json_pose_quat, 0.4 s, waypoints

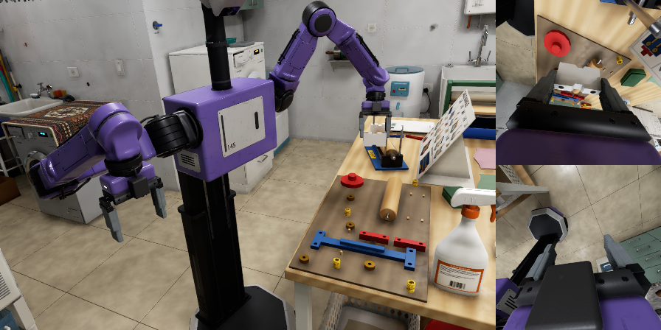R 259 -460 270, 0 0 -100, 0 -100 0, 94. L 355 458 190, 20 -36 -91, 87 50 0, 80. Base. Camera 864 -729 661, -64 64 -42, 73 68 -9
{"right": {"position": [0.259, -0.460, 0.270], "rotation": [0.000, -1.000, 0.000, 0.000], "gripper": 0.094}, "left": {"position": [0.355, 0.458, 0.190], "rotation": [0.180, 0.491, 0.846, -0.106], "gripper": 0.080}, "base": [0.000, 0.000, 0.000]}

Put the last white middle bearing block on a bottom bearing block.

{"left": {"position": [0.376, 0.586, 0.254], "rotation": [0.183, 0.449, 0.869, -0.095], "gripper": 0.071}}
